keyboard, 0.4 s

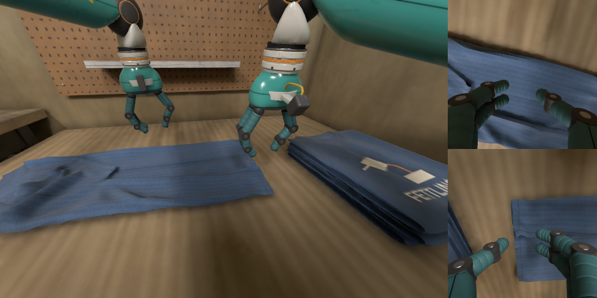R 85 155 282, -3 99 12, -98 0 -19, 37, tips 0 -28 145, 12 27 147, -12 26 147. L -198 151 404, 0 100 10, 91 -4 41, 37, tips 0 28 145, 12 -27 146, -12 -27 146. Base. Head 1 30. Camera 265, 0 50 87, 100 0 0

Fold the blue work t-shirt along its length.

R> a54 s3 q3 x1 L> x1 B 6 -30 -2.9
